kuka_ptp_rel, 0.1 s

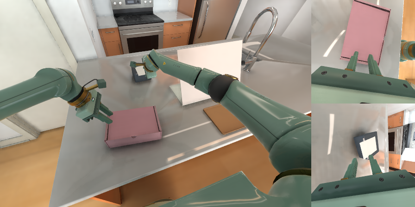R joints 75 21 -69 63 -163 66 118, 734 -168 133, 74 2 -67, 67 2 74, 35. L joints 84 35 -84 99 119 -83 -12, 462 62 126, -5 -42 -91, -99 13 -1, 30. Torso joints 388. Base. Camera 125 -25 520, 65 -22 -73, -32 -95 0

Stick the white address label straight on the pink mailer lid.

R: PTP_REL {A1 -0.17, A2 -0.07, A3 0.08, A4 -0.26, A5 -0.20, A6 -0.47, A7 0.11}
L: PTP_REL {A1 0.00, A2 0.05, A3 -0.02, A4 0.14, A5 -0.06, A6 0.03, A7 0.08}
